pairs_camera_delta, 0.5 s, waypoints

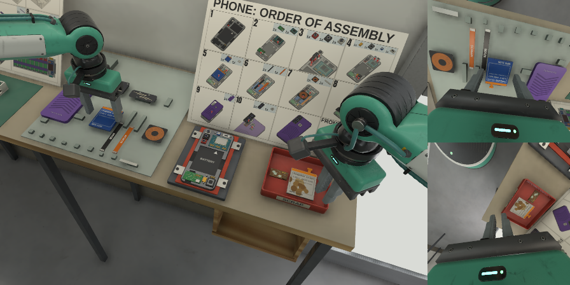R 200 88 571, -4 64 77, -37 -72 58, 13. L -267 -74 779, -5 65 76, -95 -26 16, 68. Camera 594, 5 -64 -77

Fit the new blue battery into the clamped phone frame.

R: position x=+0 y=+0 z=+0 | L: position x=+1 y=+7 z=+10
